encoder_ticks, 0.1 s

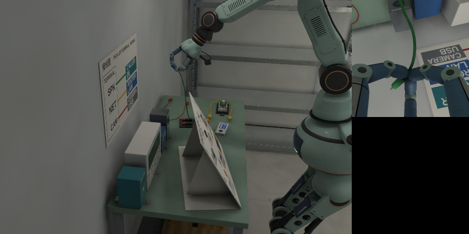R joints 8 17 100 28 25 -81, 616 -41 331, 58 10 -81, 49 75 44, 2, tips 0 -12 133, 3 3 133, -9 5 132. Torso joints 297. Base. Camera 384 1347 797, 15 -89 -44, -99 -17 1
2143,2245,3182,2364,2331,1130,2,0,-12,133,3,3,133,-9,5,132,297,0,0,2048

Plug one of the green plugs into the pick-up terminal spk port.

2143,2244,3183,2365,2330,1129,0,0,-9,131,-2,-1,129,-6,3,130,297,3,23,2048
